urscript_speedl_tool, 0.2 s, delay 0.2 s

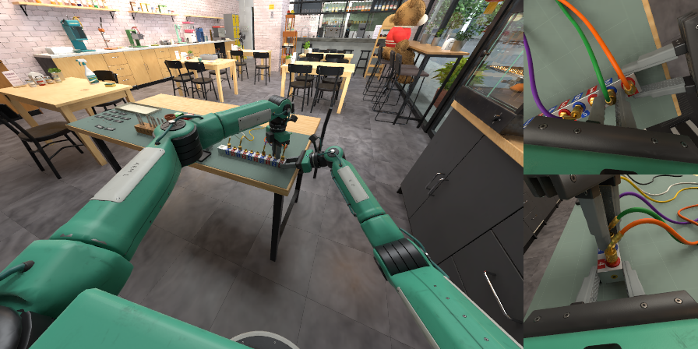R 100 456 624, -86 38 35, 38 0 92, 35. L 63 426 645, 1 100 -1, 48 -1 -88, 15. Camera 476, 0 64 77, 100 0 0

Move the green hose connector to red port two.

speedl(in_tool([0.000, 0.000, 0.000, 0.00, 0.00, 0.00]), a=5) # right
rq_move(198) # right
speedl(in_tool([-0.002, 0.004, 0.000, 0.03, -0.02, -1.59]), a=5) # left
rq_move(236) # left
